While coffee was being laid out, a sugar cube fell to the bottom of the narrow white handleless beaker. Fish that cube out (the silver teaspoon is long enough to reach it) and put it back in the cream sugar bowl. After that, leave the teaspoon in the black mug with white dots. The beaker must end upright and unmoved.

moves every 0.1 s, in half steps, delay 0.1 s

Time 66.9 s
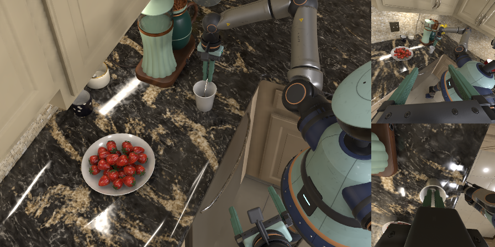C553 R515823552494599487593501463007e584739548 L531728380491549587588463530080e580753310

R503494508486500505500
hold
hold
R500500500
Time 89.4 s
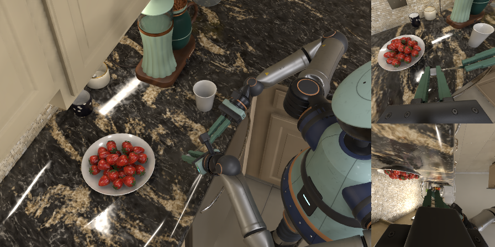C553 R512823484435536433572500430007e615775544 L497821470453564560578500562018e551793369

hold
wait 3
L500496500
L502490499
L502482496
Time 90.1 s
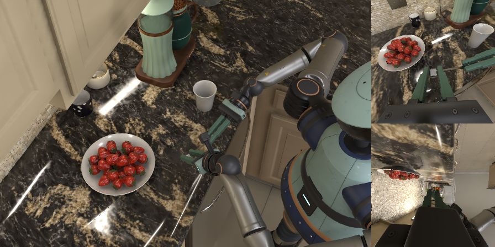C553 R512823484435536433572500430007e615775544 L497820471453564560578500562022e551793369

L503476490
L511470474
L521466454
L529466435
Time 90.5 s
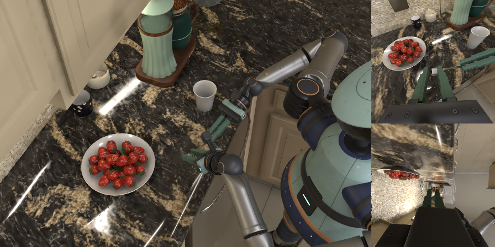C553 R512823484435536433572500430007e615775544 L498815466452564560578500562022e551791366

L534468422
L537468417e517488417
L539468413
L539468413
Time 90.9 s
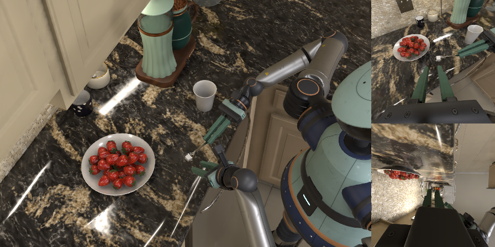C553 R512823484435536433572500430007e615776543 L507807447452564560578500562022e555789345

L538470414
L536470418
L531474429
L525480446
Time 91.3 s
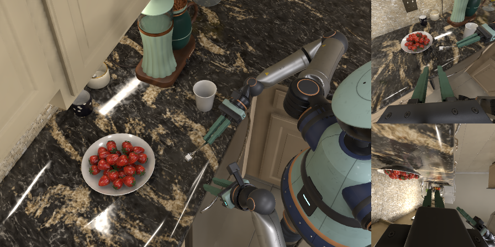C553 R512823484435536433572500430007e615776543 L514801431452564560578500562022e561787332

L515488466
L506494485
hold
hold
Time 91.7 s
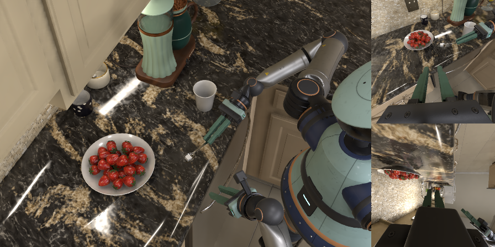C553 R512823484435536433572500430007e615775544 L516798425452564560578500562022e565786325

hold
R494498502498502501500
R486496505500504500500e488494507
R474494512500508500500e481484514
R463492518501512502500e472490513
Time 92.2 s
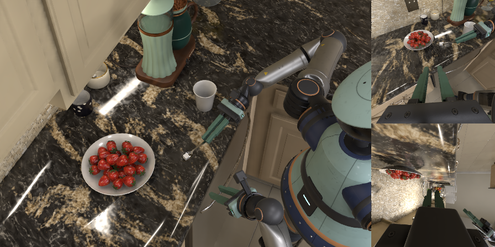C553 R509823485433535435570500428007e612774545 L516798425452564560578500562022e565786325

R451490525500518500500
R440488530500522500500
R429486536500524500500
R423484541500528500500
